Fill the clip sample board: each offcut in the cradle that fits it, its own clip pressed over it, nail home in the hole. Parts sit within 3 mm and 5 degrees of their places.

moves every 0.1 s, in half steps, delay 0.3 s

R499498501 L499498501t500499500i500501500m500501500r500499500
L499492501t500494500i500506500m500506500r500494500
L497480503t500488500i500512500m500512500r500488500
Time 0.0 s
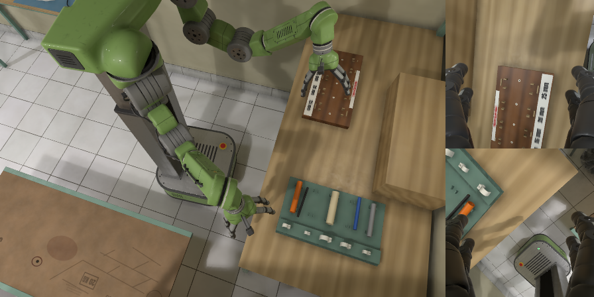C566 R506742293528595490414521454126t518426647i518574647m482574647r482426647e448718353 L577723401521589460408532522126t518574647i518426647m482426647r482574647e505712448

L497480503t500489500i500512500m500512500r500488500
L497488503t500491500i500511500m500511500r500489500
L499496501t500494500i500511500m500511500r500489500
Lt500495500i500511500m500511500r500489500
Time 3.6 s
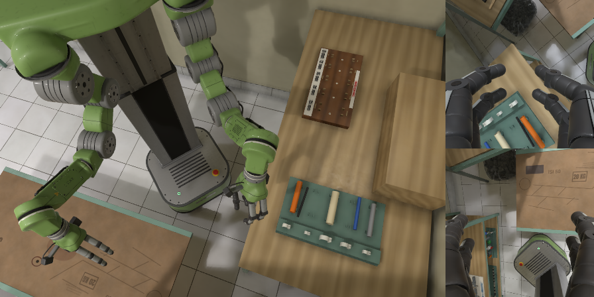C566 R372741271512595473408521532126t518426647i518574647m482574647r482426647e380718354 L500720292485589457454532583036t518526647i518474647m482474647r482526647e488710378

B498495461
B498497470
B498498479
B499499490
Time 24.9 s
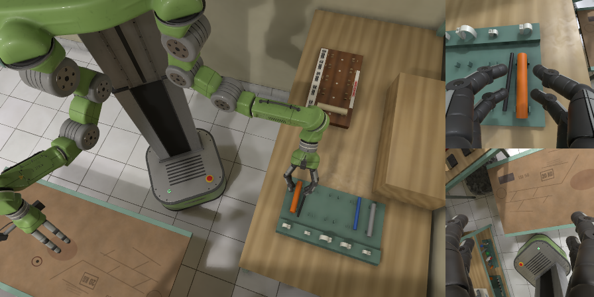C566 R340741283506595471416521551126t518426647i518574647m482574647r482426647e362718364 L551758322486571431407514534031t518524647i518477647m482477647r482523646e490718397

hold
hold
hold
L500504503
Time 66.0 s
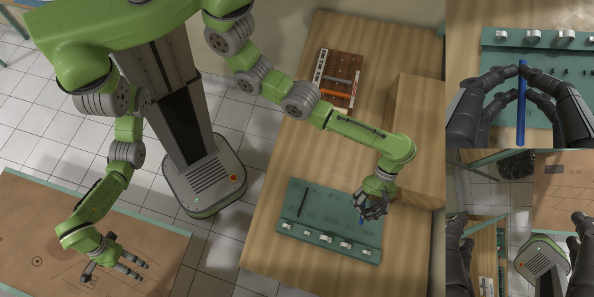C566 R406741259513595473406521528126t518426647i518574647m482574647r482426647e407717343 L602749299484582445404501529000t518504646i518491646m482492646r482515646e548698376

L510482615500468503500
L512484616501468501500e459522559
L510486615501468501500e461520554
L509488616501470501500e462516550
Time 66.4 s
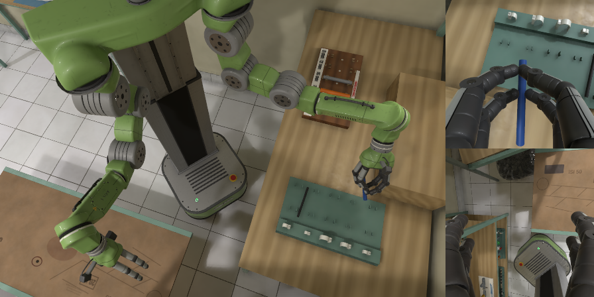C566 R406741259513595473406521528126t518426647i518574647m482574647r482426647e407717343 L604741320495582443401501510000t518504646i518491646m482492646r482515646e540701388

L510490618501468501500e464512546
L509492619501468501500
L510492618501468501500
L510496618500468500500
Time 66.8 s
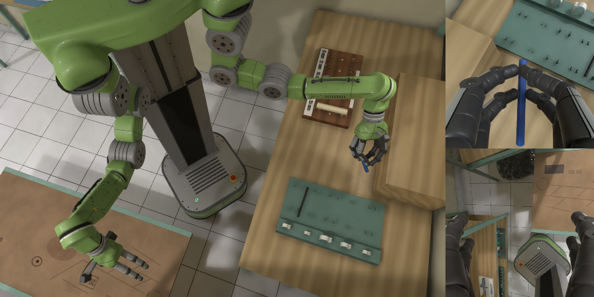C566 R406741259513595473406521528126t518426647i518574647m482574647r482426647e407717343 L606738343508582443401501488000t518504646i518491646m482492646r482515646e531706400

L510498618500468500500
L510500618501468501500e477510528
L510500618501468501500
L510502618500468500500
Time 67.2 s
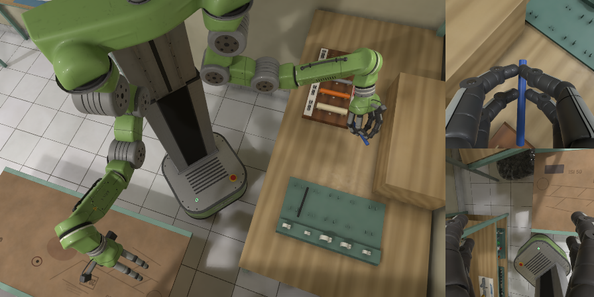C566 R406741259513595473406521528126t518426647i518574647m482574647r482426647e407717343 L609737367521582446406501465000t518504646i518491646m482492646r482515646e523707408

L510502618500468500500
L509506619501466501500
L510506618501466501500
L510510618500468500500
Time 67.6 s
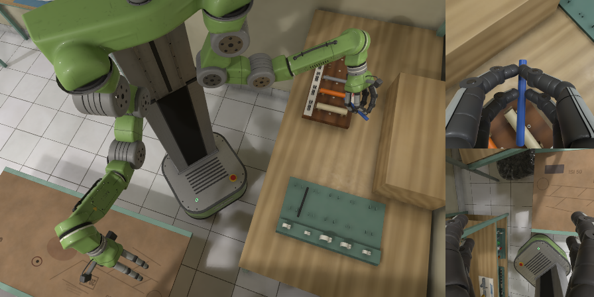C566 R406741259513595473406521528126t518426647i518574647m482574647r482426647e407718343 L611737388531582451415500448000t518504646i518491646m482492646r482515646e519709413

L509512619501468499500
L507514618503468500500
L509514616503468500500
L509516616500468500500
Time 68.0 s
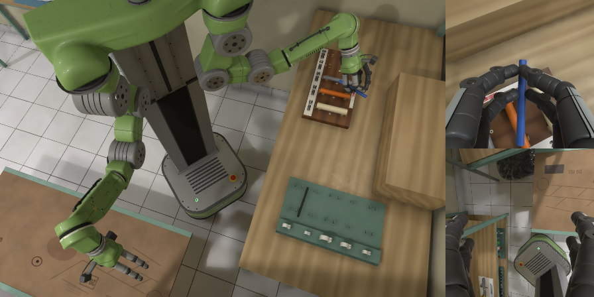C566 R406741259513595473406521528126t518426647i518574647m482574647r482426647e407718343 L614738415542582460431499428000t518504646i518491646m482492646r482515646e518709418

L510520615500466500500
L509524611501468499500
L509530602503472500500
L505540575503478500500
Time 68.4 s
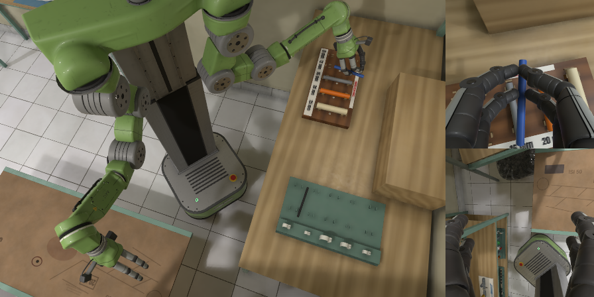C566 R406741259513595473406521528126t518426647i518574647m482574647r482426647e407718343 L616741436548582469447499415000t518504646i518491646m482492646r482515646e519710423

L502546545501486499500i500503498
L498536518
hold
Li500503499
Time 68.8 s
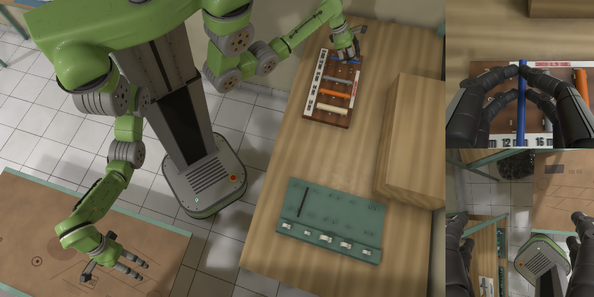C566 R406741259513595473406521528126t518426647i518574647m482574647r482426647e407718343 L618747457553582479464499407000t518504646i518491646m482492646r482515646e521711429

hold
hold
Li500504499
L500508503500498500500
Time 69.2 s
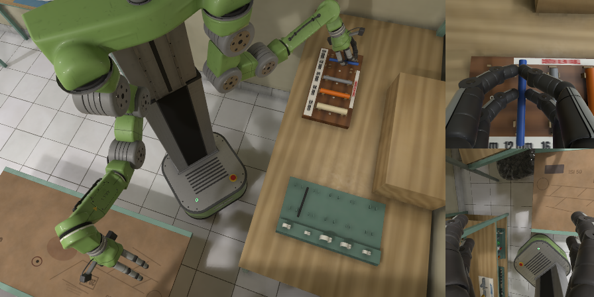C566 R406741259513595473406521528126t518426647i518574647m482574647r482426647e407718343 L618752459554582480466500406000t518504646i518491646m482492646r482515646e521712429

L500528506500496500500
L498544507500496500500
L498544504
L499538501
L499528501
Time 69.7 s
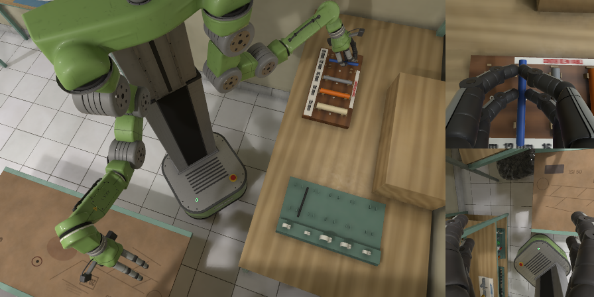C566 R406741259513595473406521528126t518426647i518574647m482574647r482426647e407718343 L618755459554582481467500405000t518504646i518491646m482492646r482515646e521713429

L499516501
hold
hold
hold
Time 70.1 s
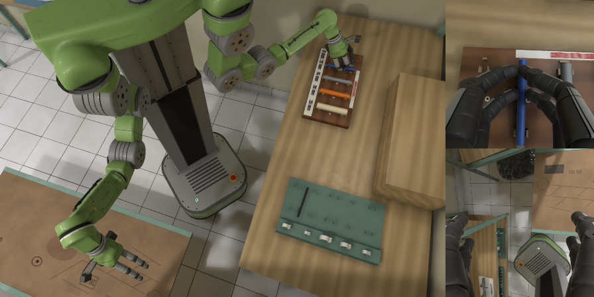C566 R406741259513595473406521528126t518426647i518574647m482574647r482426647e407718343 L619762460554582482468500405000t518504646i518491646m482492646r482515646e520716429

Lt500499499i500503499m500504499
Lt500506500i500497500m500498500r500499500
Lt500513500i500491500m500492500r500502500
Lt500515500i500489500m500489500r500504500
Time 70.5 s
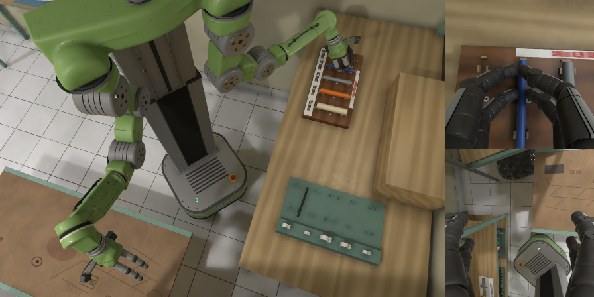C566 R406741259513595473406521528126t518426647i518574647m482574647r482426647e407718343 L619764460555582482468500405000t518504646i518491646m482492646r482515646e520716429

Li500491501
Lt500505500
hold
hold
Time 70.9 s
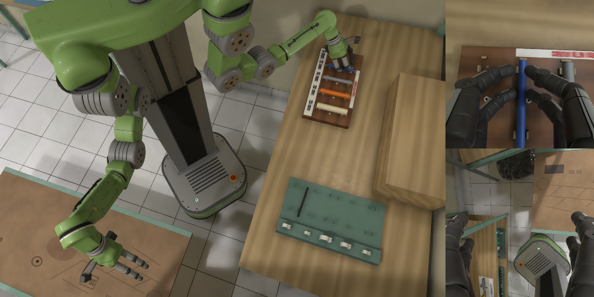C566 R406741259513595473406521528126t518426647i518574647m482574647r482426647e407718343 L619764460555582482468500405014t518515646i518485646m482487646r482517647e520716429

Lt500499500i500501500
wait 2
L497472500
L497446500
L499432501
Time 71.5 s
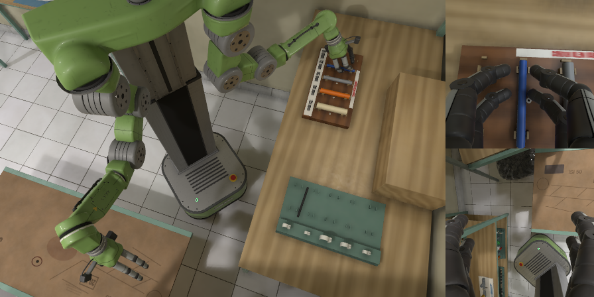C566 R406741259513595473406521528126t518426647i518574647m482574647r482426647e407718343 L619764460555582482468500405022t518519646i518481647m482481647r482519646e520716429

L497442500
L499462501
hold
L500496500
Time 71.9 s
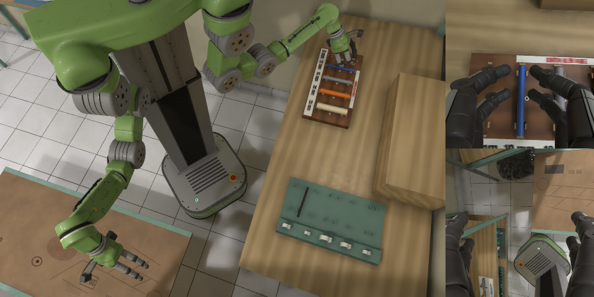C566 R406741259513595473406521528126t518426647i518574647m482574647r482426647e407718343 L618754460555582482468500405022t518519646i518481647m482481647r482519646e520714429

hold
Lt500500501i500499500
Lt500508503i500492502m500492502r500508502
Lt500522505i500474505m500474505r500525505
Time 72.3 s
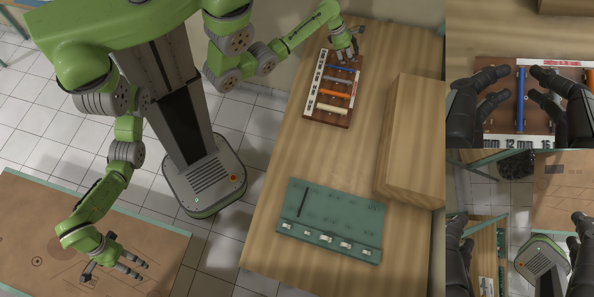C566 R406741259513595473406521528126t518426647i518574647m482574647r482426647e407718343 L618750460555582482468500405022t518519646i518481647m482481647r482519646e521712429

Lt500540503i500457503m500457503r500542503
Lt500543498i500454498m500454498r500545498
Li500467495m500467495r500533495
Lt500518496
Lt500509498
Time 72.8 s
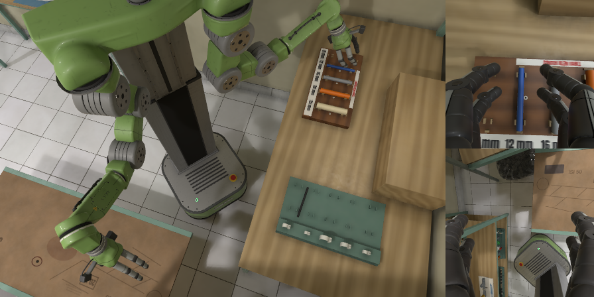C566 R406741259513595473406521528126t518426647i518574647m482574647r482426647e407718343 L618750460555582482468500405065t518541651i518459652m482459652r482541651e521712429

hold
hold
L502498473501506501500t500495500i500502500m500502500r500497500
L507496444503514506500t500489500i500508500m500508500r500492500
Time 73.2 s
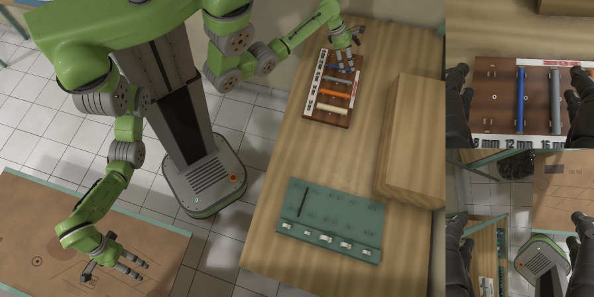C566 R406741259513595473406521528126t518426647i518574647m482574647r482426647e407718343 L618750460555582482468500405126t518574647i518427647m482427647r482573647e521712429

L512494411503522509500t500488500i500511500m500512500r500488500
L512494394504528510500t500490500i500510500m500511500r500489500
L512494386504530510500t500493499i500510499m500510499r500489499
L508494384504532510500t500494500i500510500m500511500r500489500
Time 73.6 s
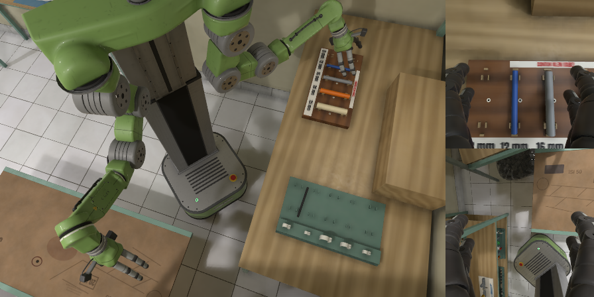C566 R406741259513595473406521528126t518426647i518574647m482574647r482426647e407718343 L619750454552583480464500407124t518570647i518429647m482429647r482570647e521711428

L504492386505532509500t500495500i500510500m500511500r500489500
L500494384505532509500t500494500i500511500m500512500r500488499
L495494385505532509500t500493500i500511499m500511497r500488495
L490494385505532509500t500492500i500511495m500511492r500488490
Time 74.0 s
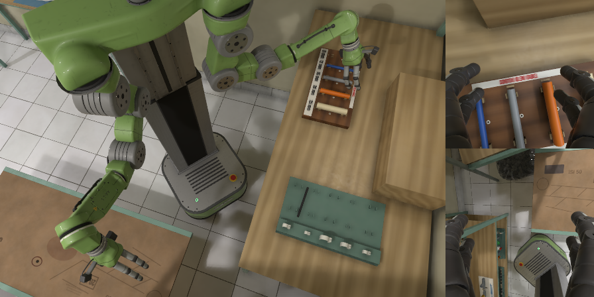C566 R406741259513595473406521528126t518426647i518574647m482574647r482426647e407718343 L622749432542587474446500416099t518558647i518443647m482444647r482555646e524709422

L483498386508532509500t500492500i500512489m500512486r500487485
L477498386508532509500t500491497i500512485m500512487r500489489
L471498389507532507500t500491493i500511488m500511491r500489493
L467498390508532506500t500491490i500510493m500511496r500490498
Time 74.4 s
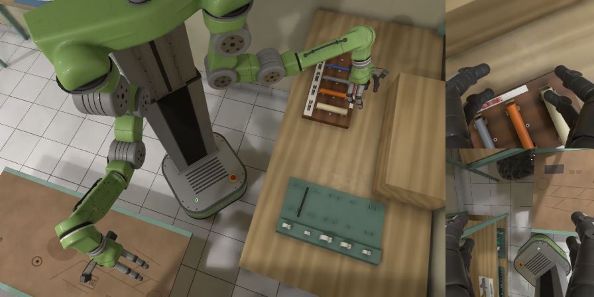C566 R406741259513595473406521528126t518426647i518574647m482574647r482426647e407718343 L621749407530591470429500430078t518550647i518456646m482458644r482540642e527707416

L460500392508534506500t500489487i500510498m500510499r500489499
L454500391508534506500t500489490i500512500m500511500r500495500
L450502396510534504500t500491494i500505500m500505500r500495500
L446504397511534506500t500494498i500505500m500505500r500496500
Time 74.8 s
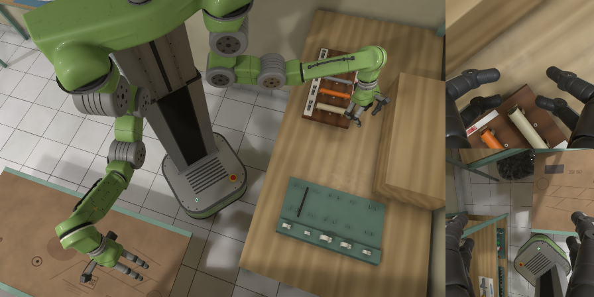C566 R406741259513595473406521528126t518426647i518574647m482574647r482426647e407718343 L615749384518594471415501448051t518539640i518471631m482472631r482526631e528705409

L440504400510534504500t500495500i500503500
L436504404510534504500t500495500
L428508408511534503500t500493500
L426508411513534502500t500494500
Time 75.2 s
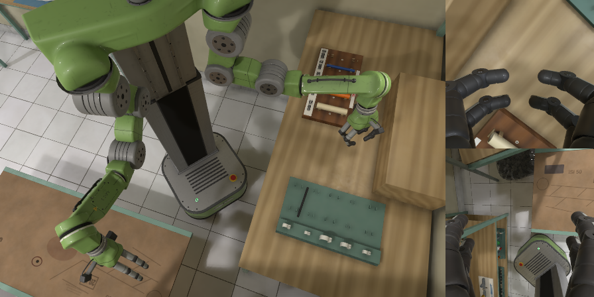C566 R406741259513595473406521528126t518426647i518574647m482574647r482426647e407718343 L605750362508597476405501470031t518527631i518480631m482481631r482519631e528703401

L420508413511536500500t500499500i500501500r500499500
L417508419511536500500t500498499i500505498m500504498r500496498
L413510423511536500500t500498500i500501500m500499500r500501500
L410512426511536500500i500499500m500499500r500501500
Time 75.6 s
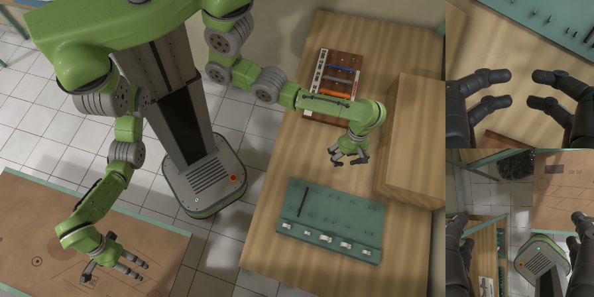C566 R406741259513595473406521528126t518426647i518574647m482574647r482426647e407718343 L591752342502599483400501494021t518520631i518483631m482483631r482517630e525702393

L408514430513536499500r500502501
L410514434511534497500
L423510446509528497500
L441508462506522500500
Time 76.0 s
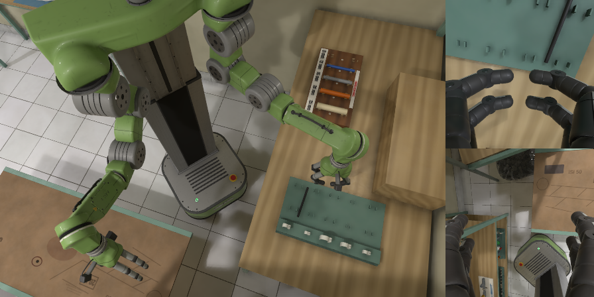C566 R406741259513595473406521528126t518426647i518574647m482574647r482426647e407718343 L573754326499600492402501520017t518517631i518485630m482484630r482516630e520702386

L468504481503512500500
hold
hold
hold
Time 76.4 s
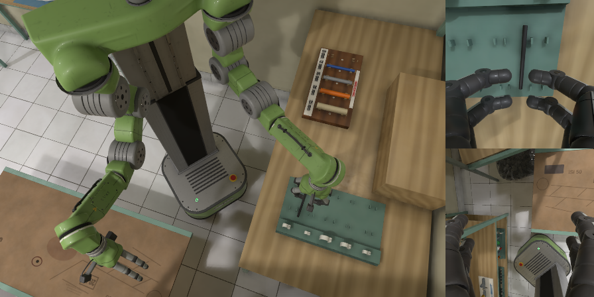C566 R406741259513595473406521528126t518426647i518574647m482574647r482426647e407718343 L557756315500600500408500540018t518517631i518483631m482483630r482517630e515701379

hold
L500518503
L501538501
L503552503
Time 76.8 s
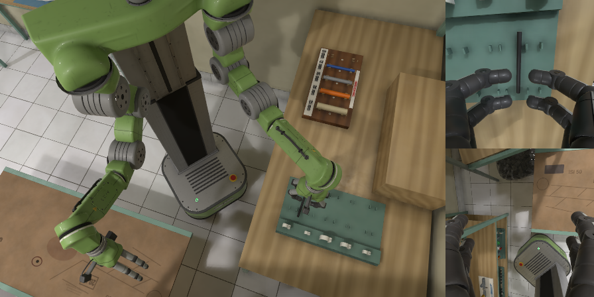C566 R406741259513595473406521528126t518426647i518574647m482574647r482426647e407718343 L556757314500600500409500541018t518517631i518483631m482483630r482517630e515701379

L503552503
L501554504
L501550501
L501538501
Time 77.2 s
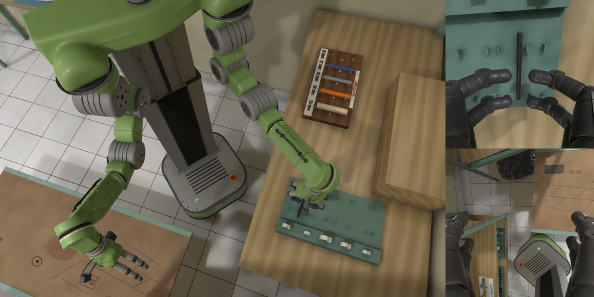C566 R406741259513595473406521528126t518426647i518574647m482574647r482426647e407718343 L556763314500600500409500541018t518517631i518483631m482483630r482517630e515704379

L500522503
L500510503
hold
hold
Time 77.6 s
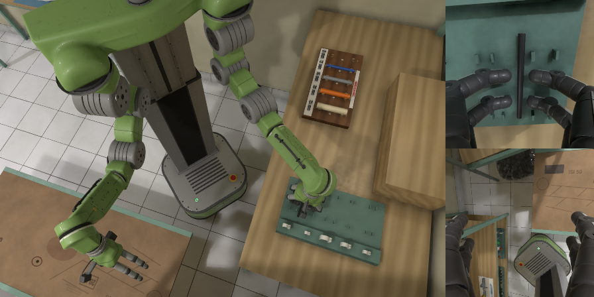C566 R406741259513595473406521528126t518426647i518574647m482574647r482426647e407718343 L557773314500600501409499541018t518517631i518483631m482483630r482517630e515708379

hold
Lt500497500i500503500m500502500r500498500
Lt500495500i500505500m500505500r500495500
hold
Lt500496500i500505500m500504500r500496500
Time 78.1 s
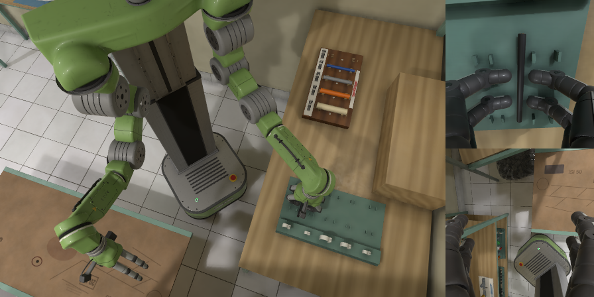C566 R406741259513595473406521528126t518426647i518574647m482574647r482426647e407718343 L557774314500600500409500541018t518517630i518483630m482483630r482517630e515709379

Li500504501m500504501r500496501
Lt500498501i500504501m500504501r500496501
Lt500497501i500504501m500504501r500496501
Lt500501500i500501500m500501500r500499500
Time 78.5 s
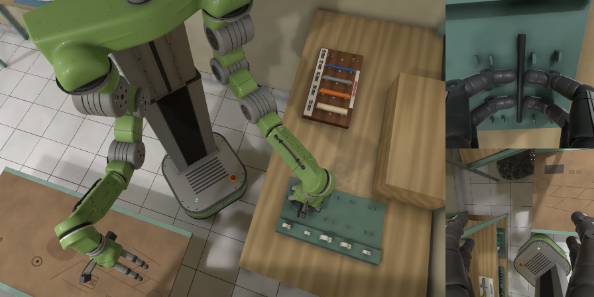C566 R406741259513595473406521528126t518426647i518574647m482574647r482426647e407718343 L557774314500600500409500541007t518511630i518488630m482488630r482512630e515709379

Lt500499499i500503498m500503498r500497498
Lt500498497i500505496m500505496r500495496
L498502504i500505497m500505497r500495497
L498496504i500504498m500504498
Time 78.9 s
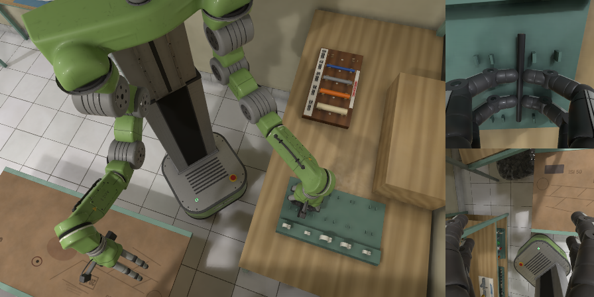C566 R406741259513595473406521528126t518426647i518574647m482574647r482426647e407718343 L557774314500600500409500541004t518510631i518490631m482490631r482510631e515709379

L500488503t500498499
L499480501
L499474501
L499470501
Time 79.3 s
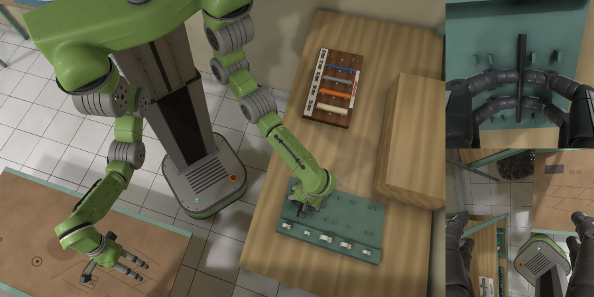C566 R406741259513595473406521528126t518426647i518574647m482574647r482426647e407718343 L557774314500600500409500541003t518510629i518491630m482491630r482509630e515709379

L500466503
L501476501
hold
hold
